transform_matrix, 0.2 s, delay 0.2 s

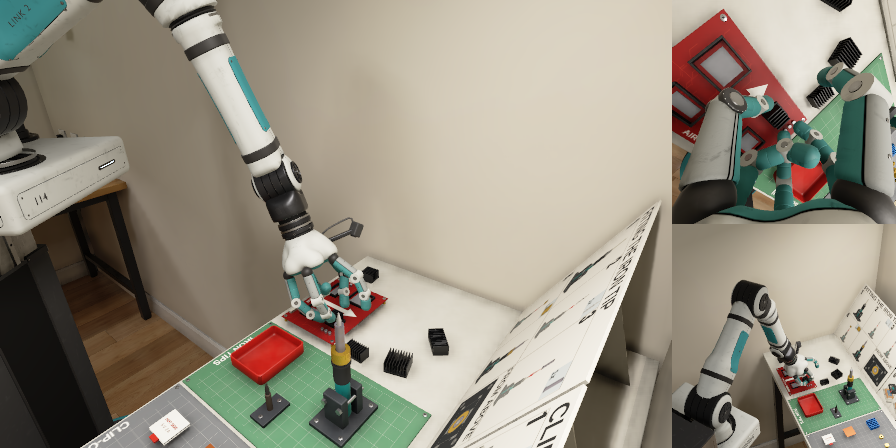R 614 -15 865, 35 -26 -90, -59 -80 0, 34, tips 0 -33 147, 66 -21 147, 12 17 147, -12 17 147, 20 7 93. Base. Camera 692 -627 1324, -9 90 -42, 100 8 -5
matrix: 0.724 -0.594 0.351 0.614 -0.534 -0.805 -0.258 -0.015 0.436 -0.001 -0.900 0.865; gripper: 0.034; thumb: 0.000 -0.033 0.147; index: 0.066 -0.021 0.147; middle: 0.012 0.017 0.147; ring: -0.012 0.017 0.147; little: 0.020 0.007 0.093
base: 0.000 0.000 0.000

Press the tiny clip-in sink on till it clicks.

matrix: 0.724 -0.593 0.352 0.614 -0.534 -0.805 -0.258 -0.015 0.436 -0.001 -0.900 0.854; ring: -0.013 0.017 0.147
